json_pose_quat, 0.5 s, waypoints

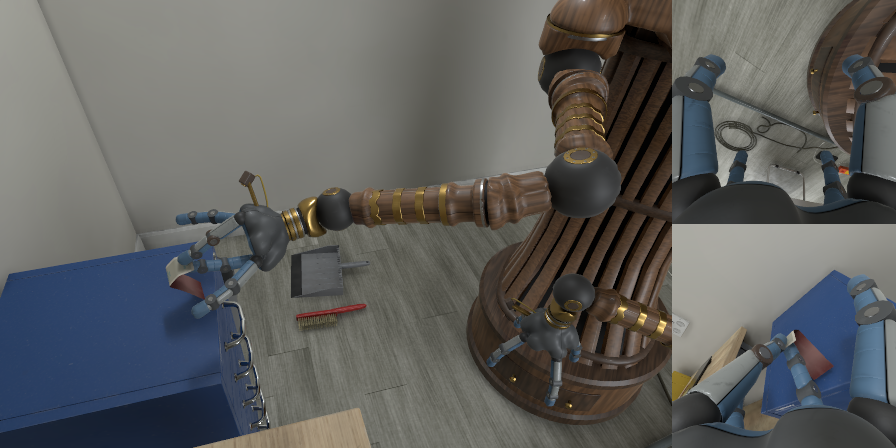R 864 -693 894, 78 -62 -13, -11 6 -99, 0, tips 0 -7 182, 116 0 177, 0 11 183, -116 0 177. L 401 -72 428, -1 -3 -100, -82 -57 2, 195, tips 0 110 179, 110 0 179, 0 -110 179, -110 0 179. Camera 1208 -170 1502, -62 -39 -68, -52 85 -1
{"right": {"position": [0.864, -0.693, 0.894], "rotation": [0.280, -0.333, 0.673, -0.598], "gripper": 0.000, "thumb": [0.000, -0.007, 0.182], "index": [0.116, 0.000, 0.177], "middle": [0.000, 0.011, 0.183], "ring": [-0.116, 0.000, 0.177]}, "left": {"position": [0.401, -0.072, 0.428], "rotation": [0.015, 0.887, -0.462, 0.004], "gripper": 0.195, "thumb": [0.000, 0.110, 0.179], "index": [0.110, 0.000, 0.179], "middle": [0.000, -0.110, 0.179], "ring": [-0.110, 0.000, 0.179]}}

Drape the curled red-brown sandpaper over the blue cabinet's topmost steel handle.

{"right": {"position": [0.832, -0.653, 0.875], "rotation": [0.293, -0.247, 0.589, -0.711], "thumb": [0.000, 0.008, 0.175], "index": [0.115, 0.000, 0.177], "middle": [0.000, -0.009, 0.172], "ring": [-0.115, 0.000, 0.177]}}
